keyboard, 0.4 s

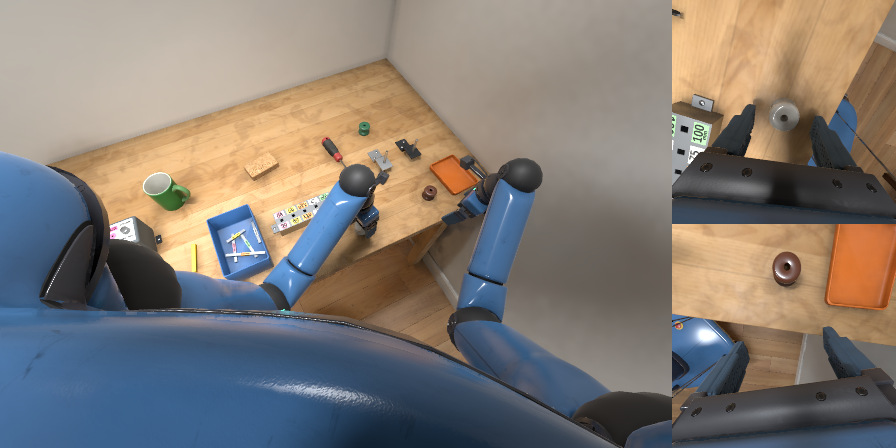R 342 680 393, -12 96 24, 71 -8 70, 94. L 71 708 360, 12 99 8, 59 -1 -81, 70. Camera 757, 0 89 45, 100 0 0

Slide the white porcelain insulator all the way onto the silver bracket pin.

L> d3 f24 w2
